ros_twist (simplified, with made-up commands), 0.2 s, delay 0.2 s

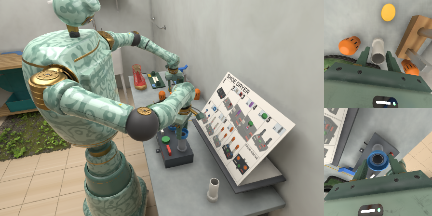R 453 -70 174, -2 1 -100, -41 -91 -1, 57. L 395 512 87, -1 1 -100, 95 31 -1, 47. Base. Camera 443 -743 772, -9 82 -57, 100 8 -5

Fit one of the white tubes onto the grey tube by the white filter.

right_twist: {linear: {x: 0.000, y: 0.000, z: 0.000}, angular: {x: 0.00, y: 0.00, z: 0.00}}
right_gripper: {position: 0.049}
left_twist: {linear: {x: 0.000, y: 0.000, z: 0.000}, angular: {x: 0.00, y: 0.00, z: 0.00}}
left_gripper: {position: 0.047}
cmd_vel: {linear: {x: 0.000, y: 0.000}, angular: {z: 0.00}}
